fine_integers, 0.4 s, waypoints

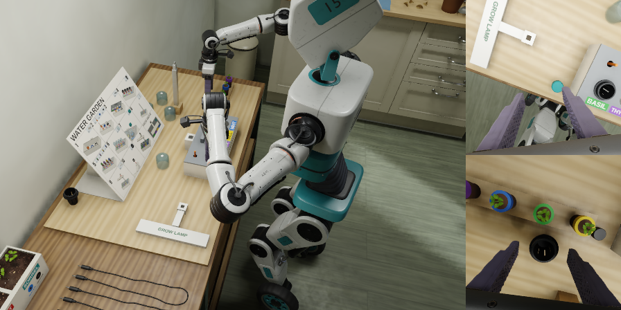R 574 -143 79, 0 1 -100, -40 92 0, 78. L 290 320 190, 0 0 -100, 71 -70 0, 61. Base. Camera -142 1102 1148, 29 -64 -71, -88 -47 6
57382,-14283,7919,-6414,30723,79,7841,28963,32030,19026,28965,12156,54,6069,0,0,0

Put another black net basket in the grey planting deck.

57378,-14279,7019,-6422,30696,17,7842,28991,32048,19006,28964,12155,56,6069,-2,1,0
